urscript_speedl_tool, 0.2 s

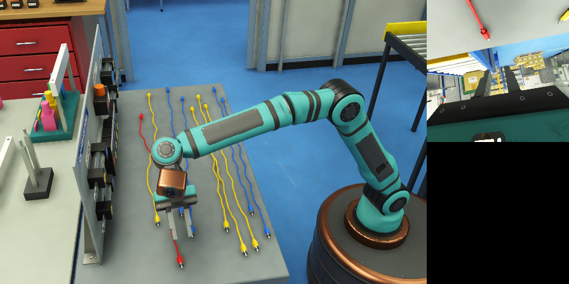R -83 848 708, 21 58 -79, 97 0 26, 29. Camera 1803, 0 61 79, 100 0 0

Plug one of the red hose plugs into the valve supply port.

speedl(in_tool([0.044, -0.024, 0.028, -0.03, -0.01, -0.04]), a=5)
rq_move(188)
